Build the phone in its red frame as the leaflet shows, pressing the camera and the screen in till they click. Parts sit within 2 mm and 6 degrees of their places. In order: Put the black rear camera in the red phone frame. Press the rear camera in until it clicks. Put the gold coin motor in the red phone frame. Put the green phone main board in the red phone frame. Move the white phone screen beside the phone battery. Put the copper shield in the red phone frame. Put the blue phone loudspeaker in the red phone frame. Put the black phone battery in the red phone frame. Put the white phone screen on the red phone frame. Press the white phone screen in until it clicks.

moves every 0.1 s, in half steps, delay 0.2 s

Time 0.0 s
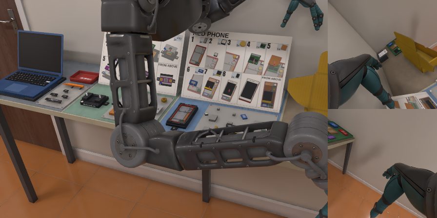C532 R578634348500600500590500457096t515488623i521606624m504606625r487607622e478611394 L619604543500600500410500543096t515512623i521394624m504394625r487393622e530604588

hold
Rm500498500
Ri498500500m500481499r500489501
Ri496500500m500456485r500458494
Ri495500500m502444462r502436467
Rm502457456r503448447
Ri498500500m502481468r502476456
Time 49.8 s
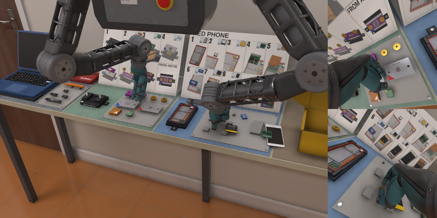C532 R537684503500600499541501591007t518531606i518563608m506544574r490540566e589592429 L462671547475578442493439421015t515468624i521438626m504438625r488437622e405606495

R500510500
R500508500
L500500500
Ri499502501
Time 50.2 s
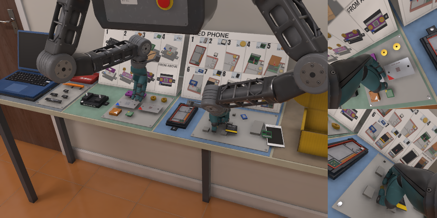C532 R537686503500600500542501591007t518531606i518562607m506544574r490540566e589593429 L462671547475578442493439421015t515468624i521438626m504438625r488437622e405606495

hold
Rt499500501
R500504498t500505500i500497501
R500498498
R500498498i500496501
Rt500502500i501495500
Ri501495500
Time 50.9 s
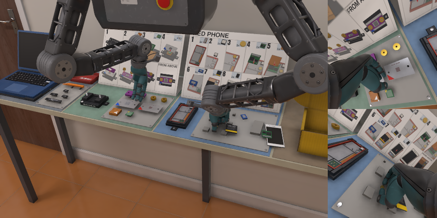C532 R537686503499600500542500591003t518534606i518561607m506543574r490540566e589593429 L462671547475578442493439421015t515468624i521438626m504438625r488437622e406606495

R500500500t500497500i500499500
Rt500500499i500499499m500500499r500500499
Rt500502498i500498498m500500497r500500497
Rt501504499i501496498
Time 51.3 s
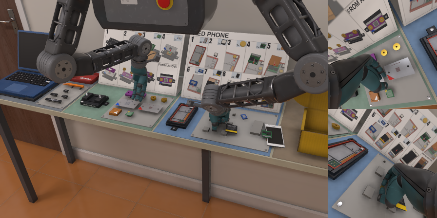C532 R537686503500600499542501591001t517535606i519557608m506543574r490540566e589593429 L462671547475578442493439421015t515468624i521438626m504438625r488437622e406606495

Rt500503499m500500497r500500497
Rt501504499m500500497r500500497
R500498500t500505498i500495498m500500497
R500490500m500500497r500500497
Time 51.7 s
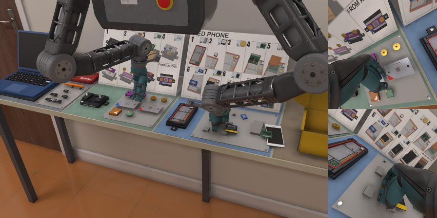C532 R537686503500600499542501591000t518535606i519557607m506544571r490540563e589593429 L462671547475578442493439421015t515468624i521438626m504438625r488437622e406606495

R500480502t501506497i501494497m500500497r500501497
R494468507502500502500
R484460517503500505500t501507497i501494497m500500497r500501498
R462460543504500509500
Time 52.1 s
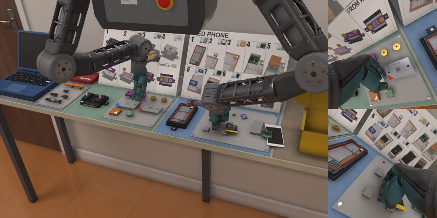C532 R537684503500600499542501591000t517535606i518557608m506544567r490540559e589592429 L462671547475578442493439421015t515468624i521438626m504438625r488437622e406606495

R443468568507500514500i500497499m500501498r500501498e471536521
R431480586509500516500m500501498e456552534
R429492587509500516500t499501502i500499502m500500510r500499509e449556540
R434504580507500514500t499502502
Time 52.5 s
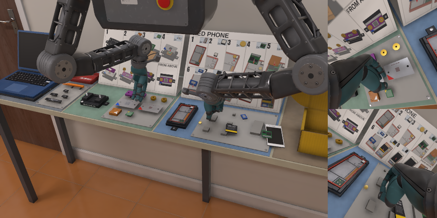C532 R530676511494600502542500591000t518540604i519552606m506544564r490542557e587595430 L462671547475578442493439421015t515468624i521438626m504438625r488437622e406606495

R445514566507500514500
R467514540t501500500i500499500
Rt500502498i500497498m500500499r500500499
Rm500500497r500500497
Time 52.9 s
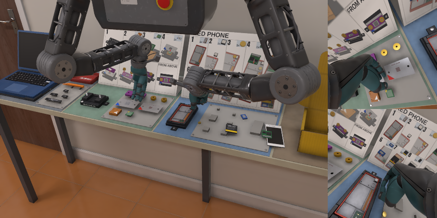C532 R516677529483598509542499591000t517540607i519553608m506544574r490540566e575606439 L462671547475578442493439421015t515468624i521438626m504438625r488437622e406606495

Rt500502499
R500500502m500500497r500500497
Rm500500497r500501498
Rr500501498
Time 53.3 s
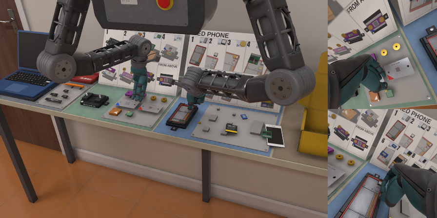C532 R515677529482598509542499591000t517540606i519552608m506544571r490541563e575606439 L462671547475578442493439421015t515468624i521438626m504438625r488437622e406606495

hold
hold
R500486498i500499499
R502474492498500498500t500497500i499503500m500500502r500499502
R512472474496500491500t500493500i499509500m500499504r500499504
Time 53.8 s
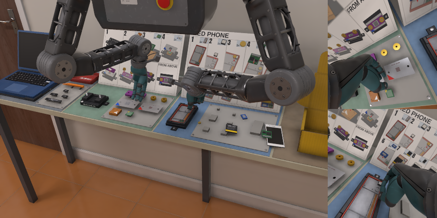C532 R515677530482598509542499591000t517540606i519552608m506544569r490542561e575606439 L462671547475578442493439421015t515468624i521438626m504438625r488437622e406606495

R520482451493500486500t500491501i499511500r500499505
R528498432492500482500m500500503
R531512429492500482500t500496500
R526524442493500484500m500501502
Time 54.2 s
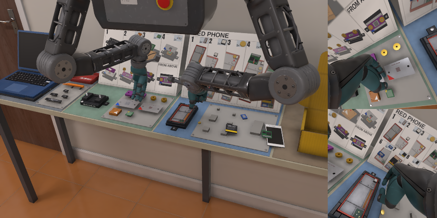C532 R518672523489599505542500591003t517533606i518561607m507543572r490540565e577603436 L462671547475578442493439421015t515468624i521438626m504438625r488437622e406606495

R518530461494500489500
R508528479495500493500
R504524491497500495500
Re501506506
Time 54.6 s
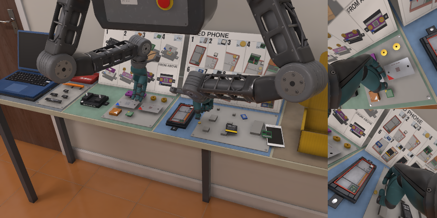C532 R523677512499600501542500591008t517531606i518563608m507544574r490540566e578599431 L462671547475578442493439421015t515468624i521438626m504438625r488437622e406606495

hold
hold
hold
hold
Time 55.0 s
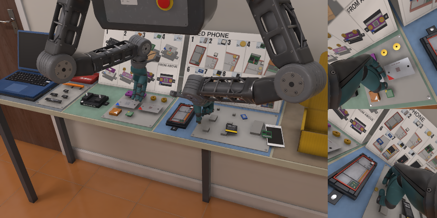C532 R524679511500600500542500591008t517531606i518563608m507544574r490540566e578600431 L462671547475578442493439421015t515468624i521438626m504438625r488437622e405606495

R493512503500504500500
R491524504500508500500
R491526504
R497520504
R502514500
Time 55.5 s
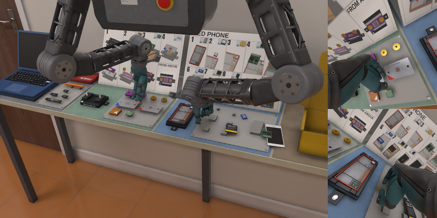C532 R523682512500600500544500590008t517531606i518563608m507544574r490540566e576601432 L462671547475578442493439421015t515468624i521438626m504438625r488437622e405606495

R500512500
R498510500
R500512500
hold
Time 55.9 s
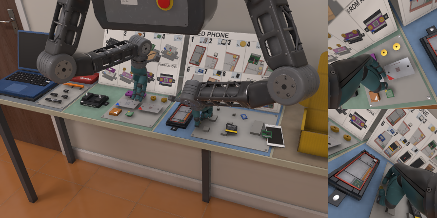C532 R522685512500600500545500589008t517531606i518563608m507544574r490540566e574603433 L462671547475578442493439421015t515468624i521438626m504438625r488437622e405606495

hold
R500506498498500500500t500500501i499500502
hold
hold
R500502498t500505500i500496501
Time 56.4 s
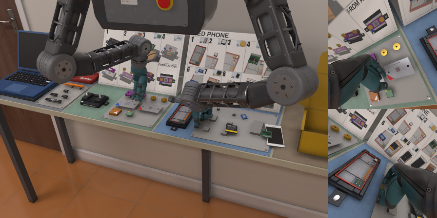C532 R522686512500600500545500589007t517531606i518563607m507544574r490540566e574603433 L462671547475578442493439421015t515468624i521438626m504438625r488437622e405606495

R500498498
Ri500495500
Rt500502500i500495500
Ri500497500
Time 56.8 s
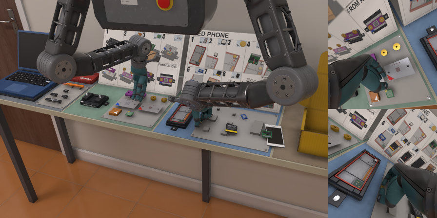C532 R522686512500600500545500589002t517535606i518559608m507544574r490540566e574603433 L462671547475578442493439421015t515468624i521438626m504438625r488437622e405606495

Rt500499499i500499499m500500499
R500500498t501501498i501497498m500500497r500500498
Rr500500497
Rt501503499i501496499m500500497
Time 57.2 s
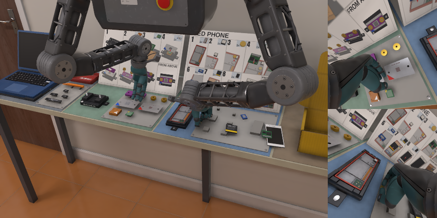C532 R522685512500600499545500589001t517534606i518557608m507544574r490540566e574603433 L462671547475578442493439421015t515468624i521438626m504438625r488437622e405606495

Rt500504499m500500497r500500497
Rt500505498i500496498m500500497r500500497
R500496500t500506498i500495498m500500497
R500488500t501507497i501494497m500500497r500500497
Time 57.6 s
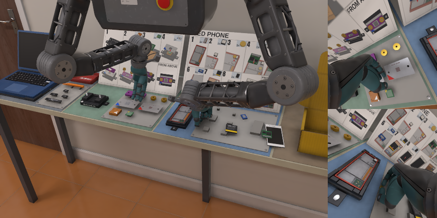C532 R522685512500600499545500589001t518535606i519556608m507544570r490540562e574602433 L462671547475578442493439421015t515468624i521438626m504438625r488437622e405606495

R499476504502500502500m500500497
R496464509503500505500
R488460530504498509500m500500497r500501498
R475466560509496516500e503514525
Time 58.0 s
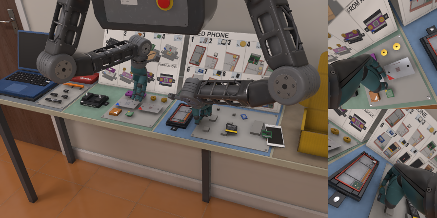C532 R522682512499600500545500589000t518535606i519556608m507544566r490540559e575602432 L462671547475578442493439421015t515468624i521438626m504438625r488437622e405606495

R469480579512496521500
R472496578512496521500m500501498r500501498
R478508557509496516500
R487516534506498509500
